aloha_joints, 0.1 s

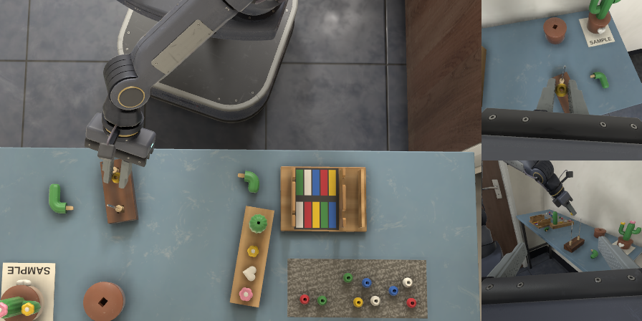R joints 92 12 48 102 50 97 50, 356 -317 277, 34 93 -11, 94 -33 11, 110. L joints -39 26 -12 98 130 -38 58, 556 60 204, 64 1 -77, 1 -100 -1, 19. Torso joints 390. Base. Camera 604 321 1434, -12 -5 -99, -34 94 0
[-0.679, 0.447, -0.212, 1.716, 2.265, -0.662, 1.011, 0.17, 1.603, 0.205, 0.841, 1.787, 0.881, 1.701, 0.870, 1.00, 0.390, 0.000, 0.000, 0.000]

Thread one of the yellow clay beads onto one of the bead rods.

[-0.697, 0.474, -0.166, 1.696, 2.276, -0.655, 0.989, 0.14, 1.603, 0.205, 0.841, 1.787, 0.881, 1.701, 0.870, 1.00, 0.390, 0.000, 0.000, 0.000]
